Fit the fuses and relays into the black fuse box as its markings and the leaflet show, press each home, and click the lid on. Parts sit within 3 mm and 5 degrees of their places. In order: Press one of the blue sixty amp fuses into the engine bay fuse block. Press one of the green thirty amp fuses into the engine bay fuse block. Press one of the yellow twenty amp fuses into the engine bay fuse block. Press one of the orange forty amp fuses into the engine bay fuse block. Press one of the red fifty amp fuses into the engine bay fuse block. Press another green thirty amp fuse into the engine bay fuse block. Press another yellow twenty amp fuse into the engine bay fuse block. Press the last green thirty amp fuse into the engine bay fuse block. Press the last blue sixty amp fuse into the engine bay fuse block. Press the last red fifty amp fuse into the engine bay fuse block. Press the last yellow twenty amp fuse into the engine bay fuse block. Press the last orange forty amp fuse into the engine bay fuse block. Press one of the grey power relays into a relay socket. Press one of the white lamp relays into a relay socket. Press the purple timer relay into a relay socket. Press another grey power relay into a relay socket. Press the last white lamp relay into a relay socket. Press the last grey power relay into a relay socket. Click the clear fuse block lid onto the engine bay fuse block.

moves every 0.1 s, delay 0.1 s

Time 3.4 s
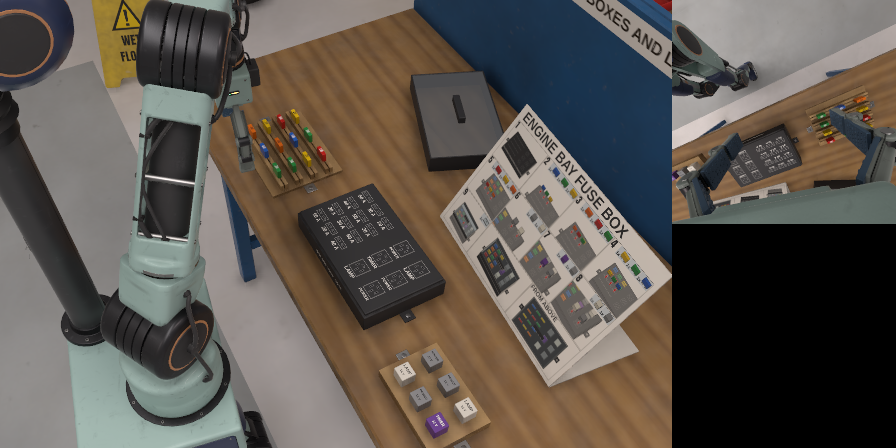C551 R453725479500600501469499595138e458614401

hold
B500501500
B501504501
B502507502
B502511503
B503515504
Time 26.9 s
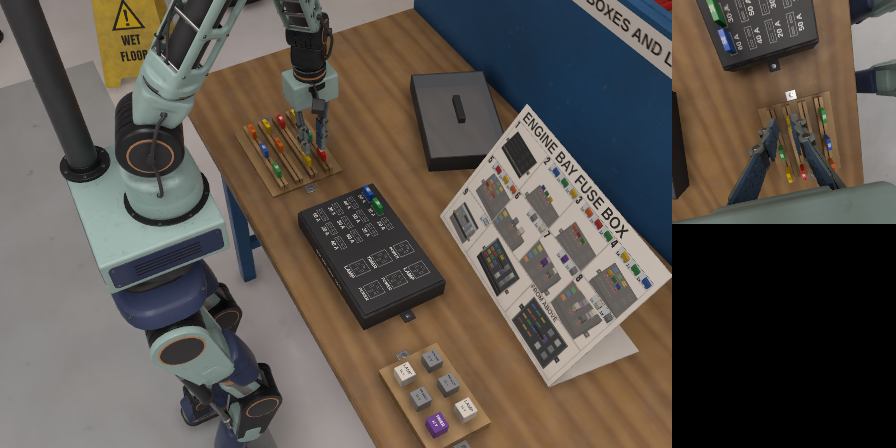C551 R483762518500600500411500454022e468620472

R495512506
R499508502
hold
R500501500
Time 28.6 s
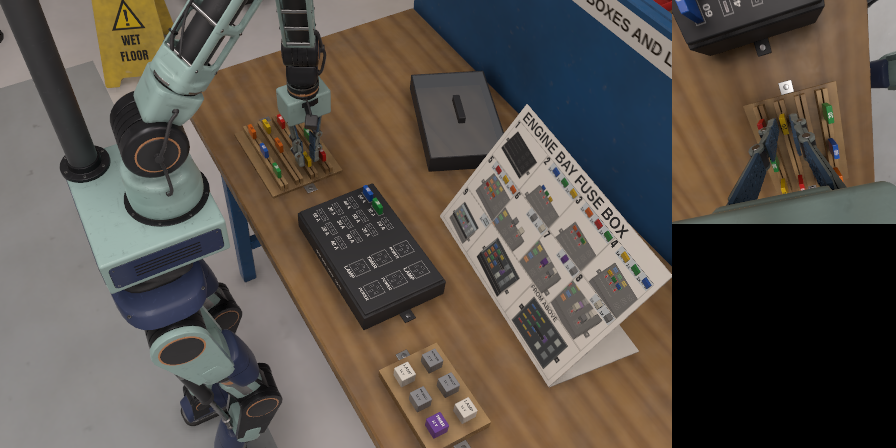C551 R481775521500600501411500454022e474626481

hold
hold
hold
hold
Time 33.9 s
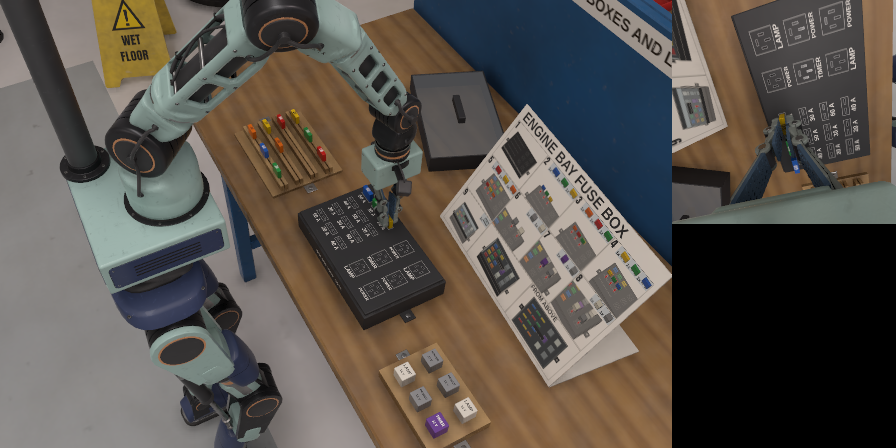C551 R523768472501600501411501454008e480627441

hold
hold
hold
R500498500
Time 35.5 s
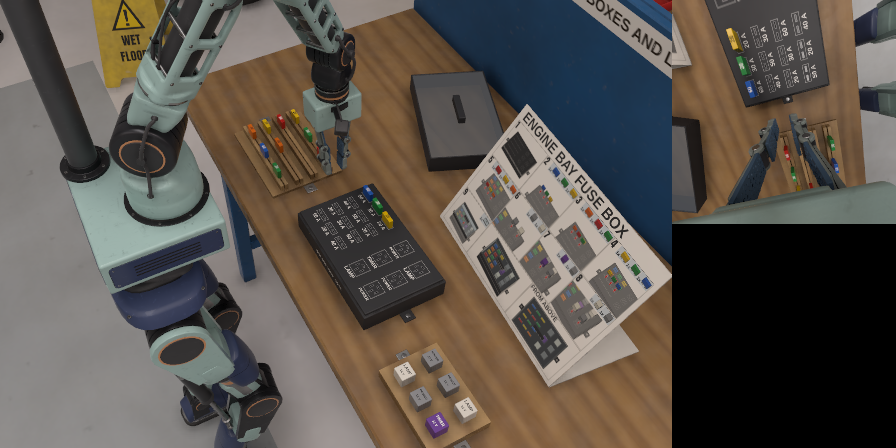C551 R492759504501600501411501454022e465616460

R465501537
R466502536
R466503536
R467505534
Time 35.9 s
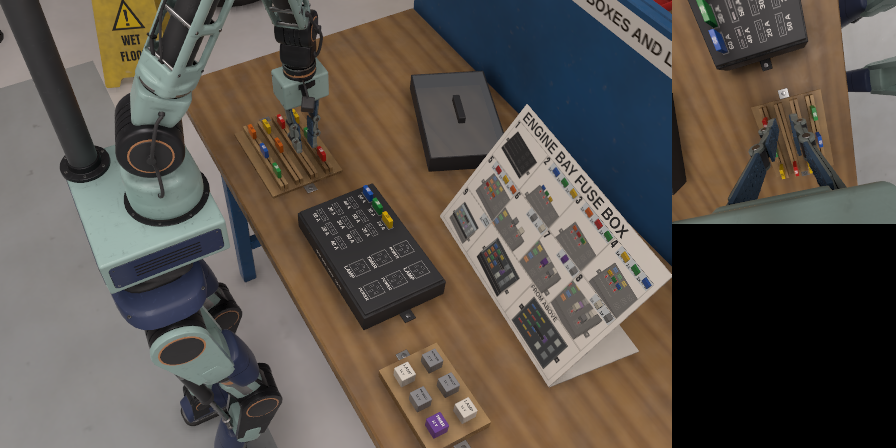C551 R477759519501600501411501454022e462616472

R471507530
R477509524
R484511517
R490512511
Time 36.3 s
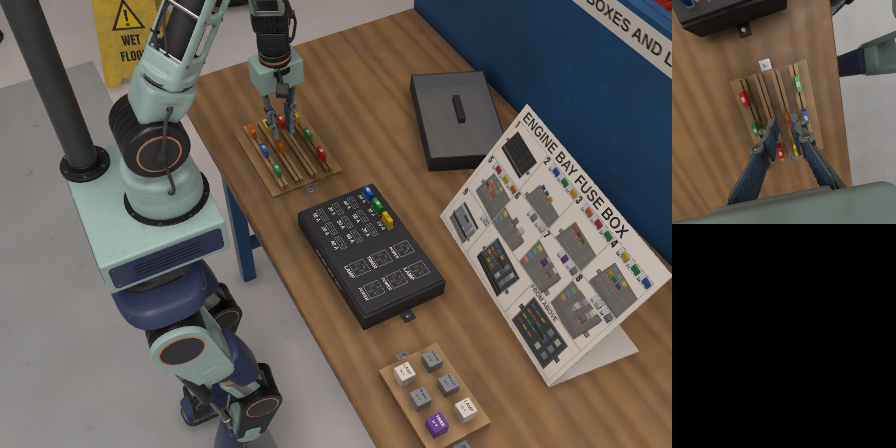C551 R466763530500600501411501454022e462619482

R496510505
R499507501
hold
R500501500
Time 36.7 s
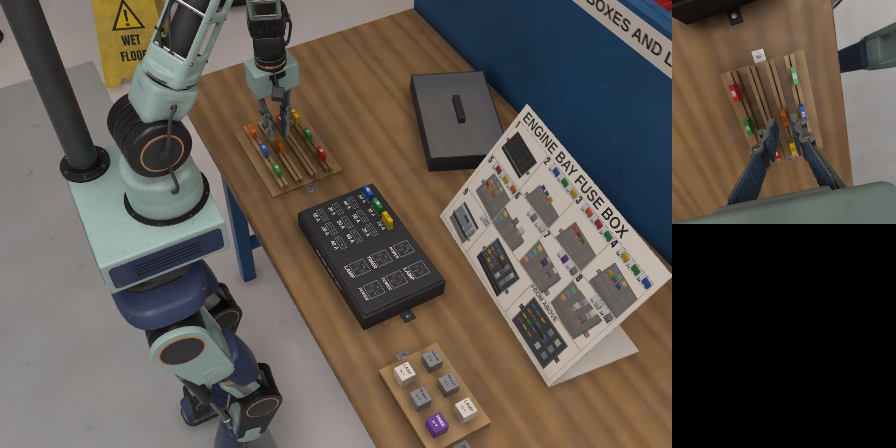C551 R465766531500600501411501454022e463621485

hold
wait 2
R499507500
R499514500
R499516501
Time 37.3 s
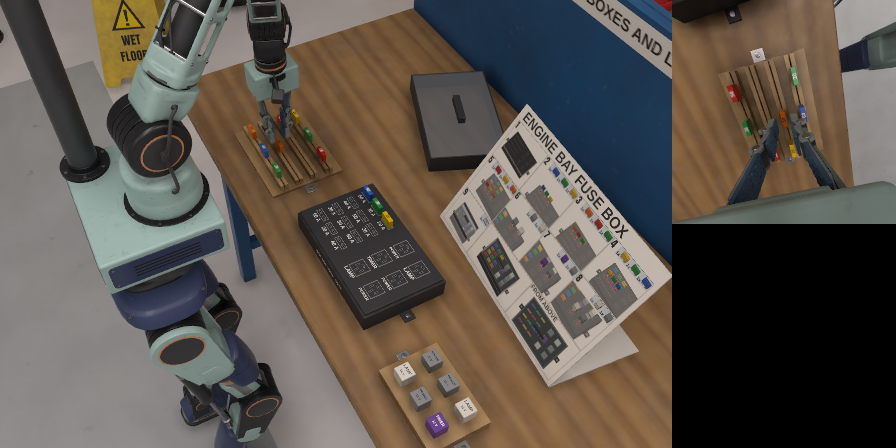C551 R465770531500600501411500454022e464623488

R500514501
R500511500500500500500
R500507500
hold
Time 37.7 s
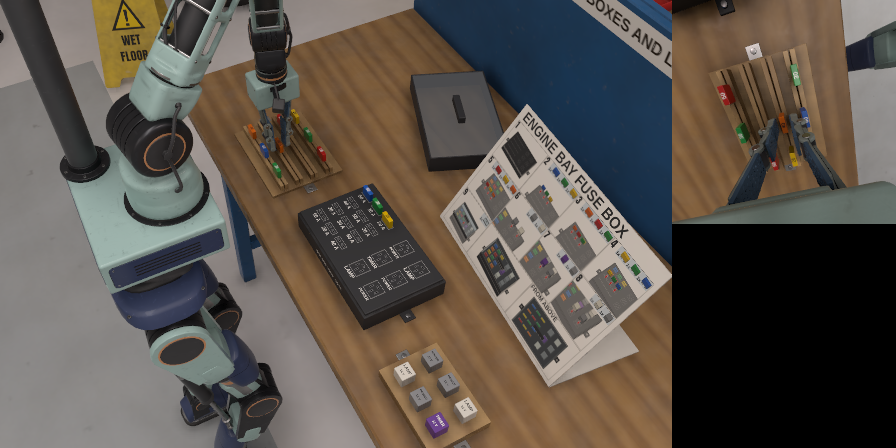C551 R464775532500600501411500454022e466626492

hold
R500500500500500500478
hold
hold
hold
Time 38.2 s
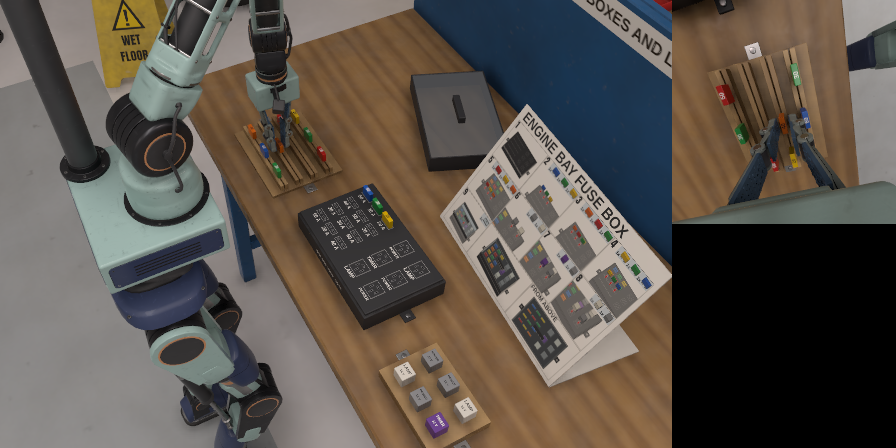C551 R464775532500600501411500454009e466626492

hold
hold
R500499500
R500494500
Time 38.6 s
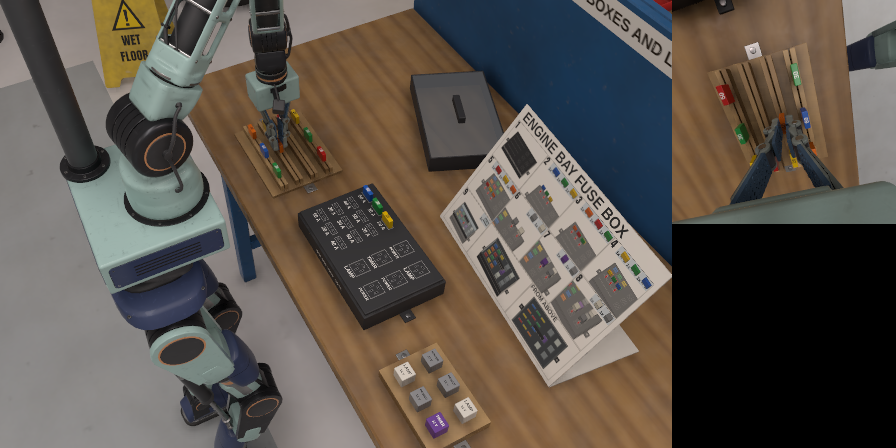C551 R464775532500600501411500454008e466626492

R501488499
R502480497
R504474494
R511470486
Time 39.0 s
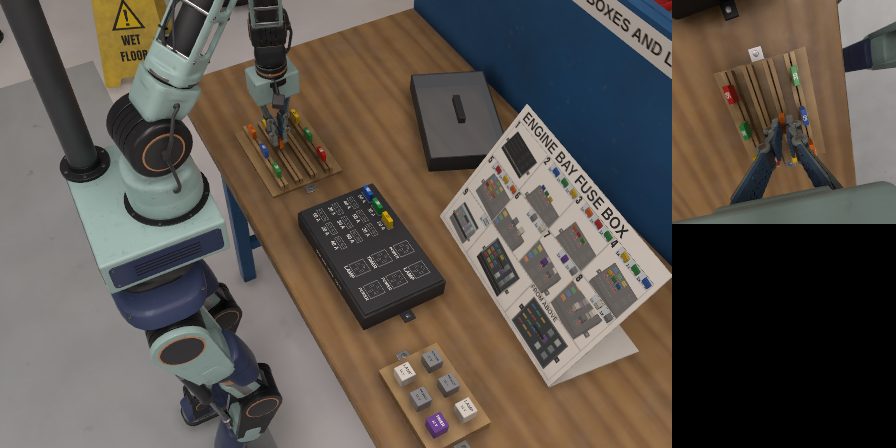C551 R465768531500600501411501454008e463621484

R520471477
R527478470e497489461
R531486466
R533492463
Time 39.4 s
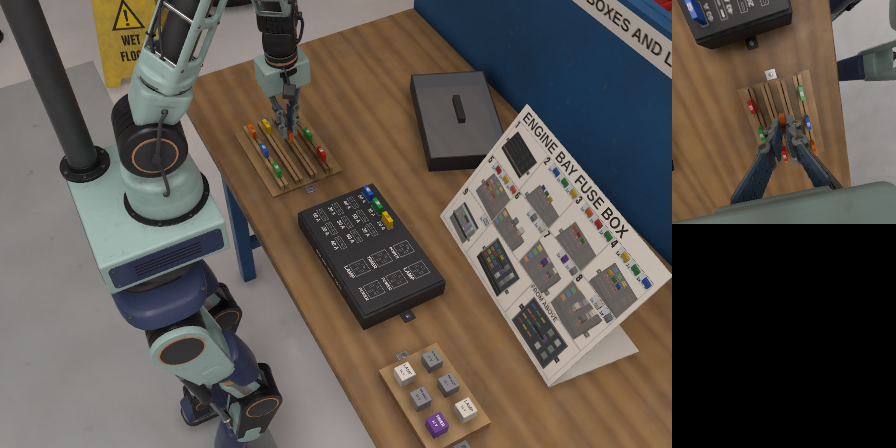C551 R477756518500600501411501454008e461615468

R532496463
R533499462
R533501462
R532503464
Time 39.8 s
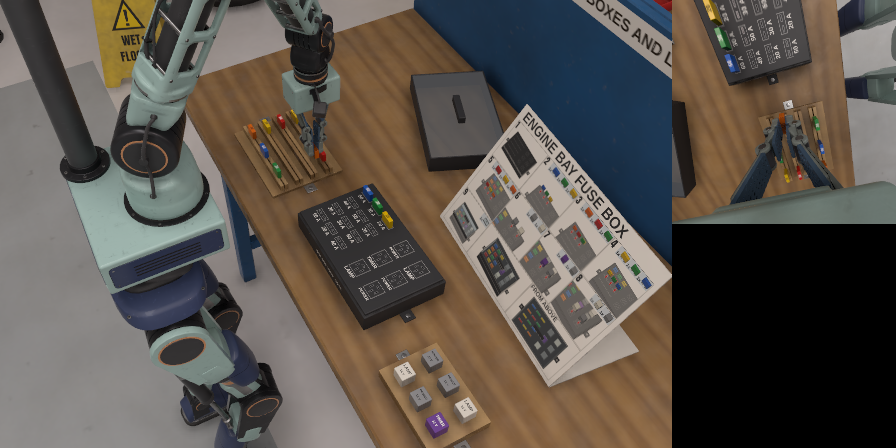C551 R489755504500600501411500454008e462615458

R531504466
R526507471
R522509475
R516511482
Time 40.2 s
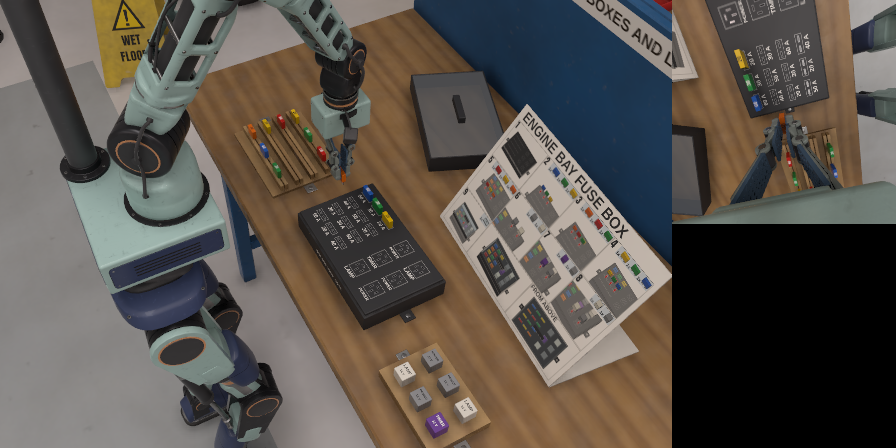C551 R502758490500600501411500454008e467617451

R511512488
R505511494
R501508498
R500504500
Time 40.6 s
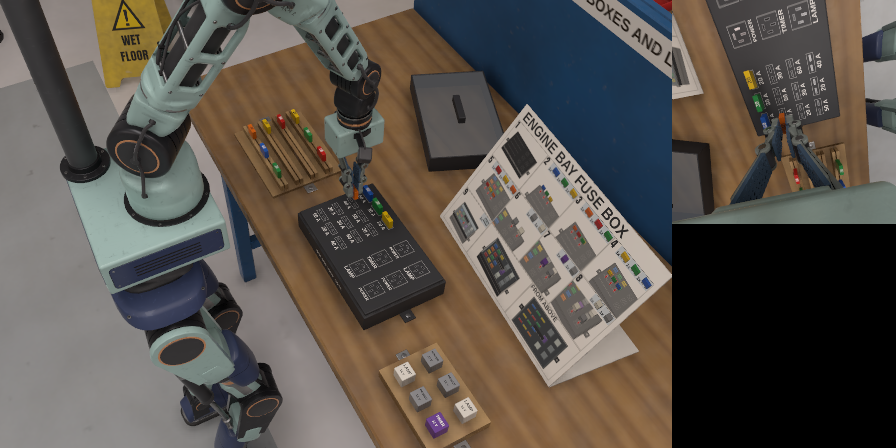C551 R506763486500600501411501454008e471620450

hold
hold
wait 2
R499502501
R499505501
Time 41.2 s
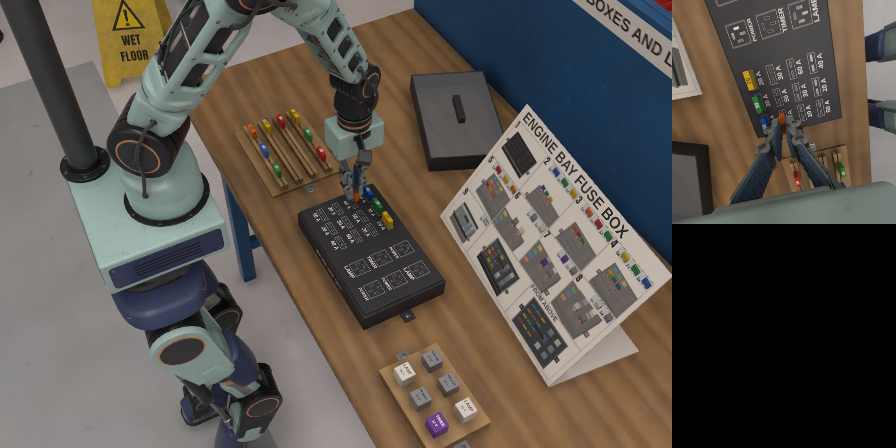C551 R506764486500600501411501454008e472620451

R500506501
R500506500
R500507500
R500508500
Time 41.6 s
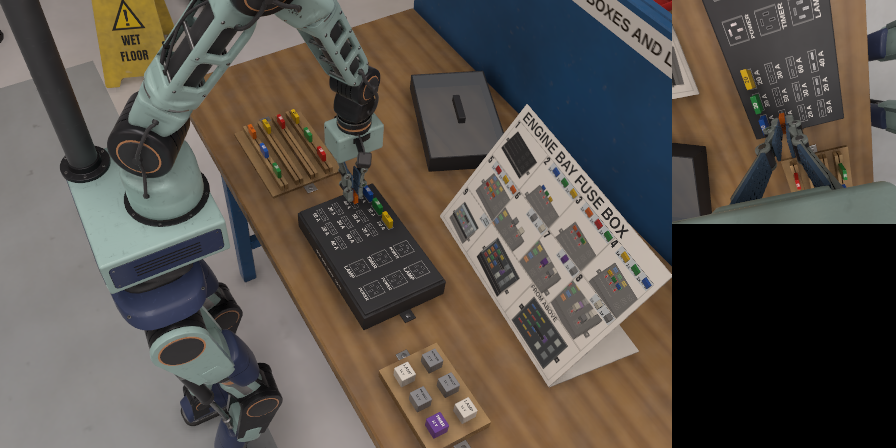C551 R505766486500600501411501454008e474621452

R500510500
R500510500
R500511500
R500508500
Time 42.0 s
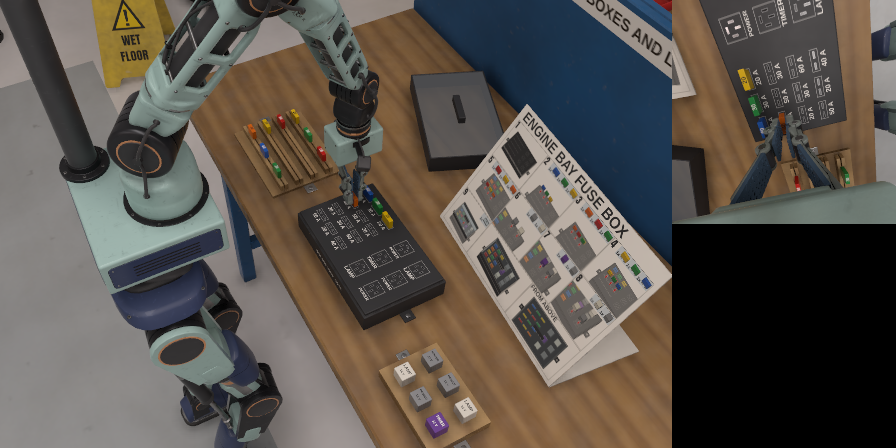C551 R505768486501600501411501454008e475623453

R500506500
R500503500
R500500500
R500499500
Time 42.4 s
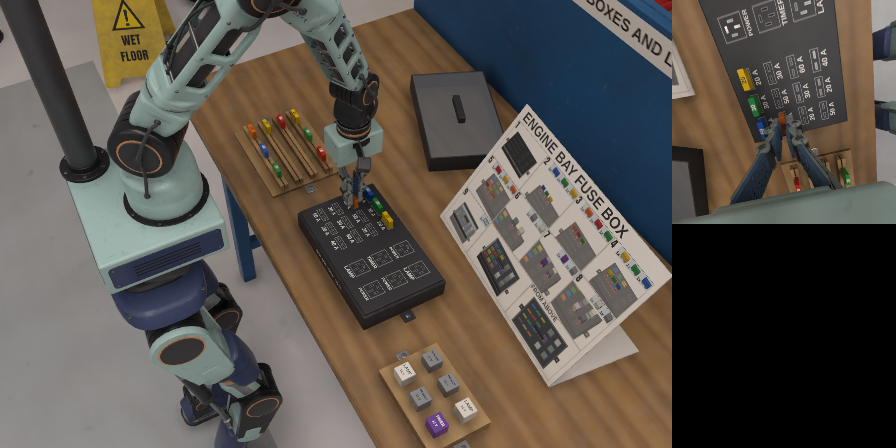C551 R505768486500600501411501454008e475623452

R500498500
hold
hold
R500500500
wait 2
